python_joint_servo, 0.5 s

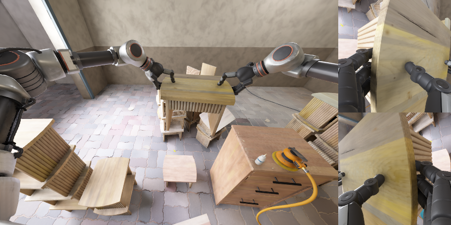R joints 114 47 -113 79 -48 49 -62, 705 -196 1213, 41 58 -71, -1 -77 -64, 33, tips 0 -27 143, 23 33 146, 0 24 145, -23 20 145. L joints 113 35 -112 77 -52 45 -53, 710 88 1213, 39 -59 -71, -1 -77 63, 35, tips 0 27 143, 23 -33 146, 0 -25 146, -23 -22 146. Torso joints 734. Base. Camera 140 12 1475, 77 10 -63, 13 -99 0
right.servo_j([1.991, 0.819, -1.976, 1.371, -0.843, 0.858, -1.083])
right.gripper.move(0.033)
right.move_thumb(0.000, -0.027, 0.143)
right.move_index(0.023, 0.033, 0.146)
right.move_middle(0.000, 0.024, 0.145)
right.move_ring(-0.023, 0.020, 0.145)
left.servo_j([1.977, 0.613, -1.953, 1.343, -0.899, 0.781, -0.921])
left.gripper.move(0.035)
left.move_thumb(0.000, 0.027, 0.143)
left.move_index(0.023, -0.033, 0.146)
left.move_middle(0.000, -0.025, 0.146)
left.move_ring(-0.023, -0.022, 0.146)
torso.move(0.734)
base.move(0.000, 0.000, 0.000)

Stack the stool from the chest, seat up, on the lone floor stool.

right.servo_j([2.033, 0.804, -1.998, 1.378, -0.879, 0.879, -1.050])
right.gripper.move(0.019)
right.move_thumb(0.000, -0.005, 0.136)
right.move_index(0.023, 0.012, 0.141)
right.move_middle(0.000, 0.005, 0.140)
right.move_ring(-0.023, 0.007, 0.142)
left.servo_j([2.020, 0.583, -1.979, 1.340, -0.924, 0.813, -0.886])
left.gripper.move(0.020)
left.move_thumb(0.000, 0.006, 0.137)
left.move_index(0.023, -0.015, 0.142)
left.move_middle(0.000, -0.008, 0.141)
left.move_ring(-0.023, -0.007, 0.141)
torso.move(0.735)
base.move(-0.008, 0.087, -0.013)
